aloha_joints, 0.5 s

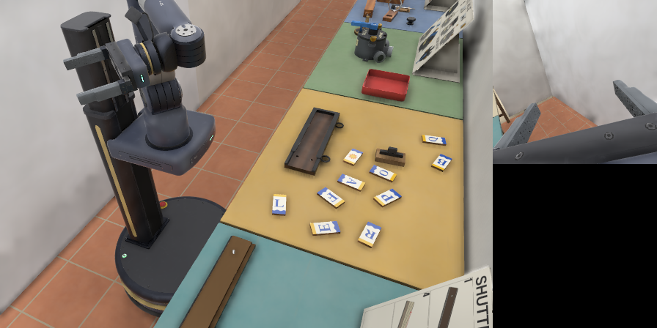R joints 41 5 94 -86 89 -87, 168 -386 459, -64 -77 -7, -77 63 12, 110. Torso joints 499. Base. Camera 692 -842 795, -28 69 -67, 93 37 -1
[0.710, 0.091, 1.645, -1.504, 1.546, -1.526, 1.00, 0.499, 0.000, 0.000, 0.000]

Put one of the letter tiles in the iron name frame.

[0.709, 0.090, 1.646, -1.504, 1.546, -1.526, 1.00, 0.499, 0.049, -0.094, -0.001]
